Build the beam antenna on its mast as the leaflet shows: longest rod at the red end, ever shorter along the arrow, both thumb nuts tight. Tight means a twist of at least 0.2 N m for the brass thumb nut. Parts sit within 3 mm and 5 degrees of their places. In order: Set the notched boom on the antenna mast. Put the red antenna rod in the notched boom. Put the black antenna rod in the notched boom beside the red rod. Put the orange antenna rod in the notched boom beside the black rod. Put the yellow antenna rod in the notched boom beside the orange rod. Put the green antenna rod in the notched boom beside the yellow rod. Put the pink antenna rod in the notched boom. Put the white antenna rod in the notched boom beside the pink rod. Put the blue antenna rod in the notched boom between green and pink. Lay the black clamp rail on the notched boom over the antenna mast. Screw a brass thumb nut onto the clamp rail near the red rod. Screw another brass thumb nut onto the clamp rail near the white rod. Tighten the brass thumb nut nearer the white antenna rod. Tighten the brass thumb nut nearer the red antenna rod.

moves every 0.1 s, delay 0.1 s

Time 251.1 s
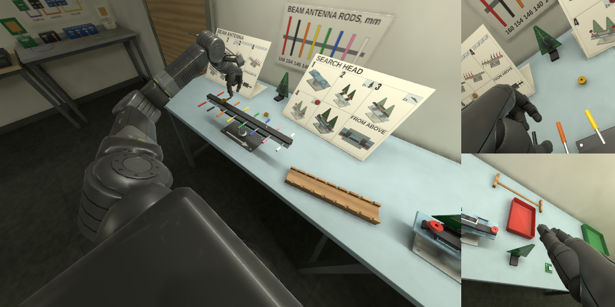C552 R633553198499599489593505537029t556604575i527643597m504653602r482644597l460623585e589544130 L502590410500600499441500419018t515476624i516429625m506457574r490460566l478461559e426567345 E545550

L560503516501484500500
L560508516501484500500e565502511
L556516515501485501500
L551525514501486501500
L542536512501489500500
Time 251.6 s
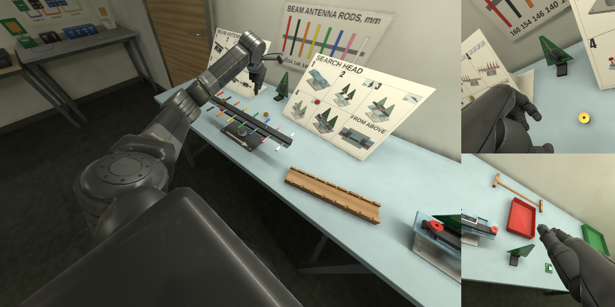C552 R633553198499599489593505537029t556604575i527643597m504653602r482644597l460623585e589544130 L529593417499600499463499407021t515479625i515428626m506457574r490460566l478461559e456570352 E545550

L531542509501491500500
L519545506501494500500
L511543504
L504538503501498499500
L501533501
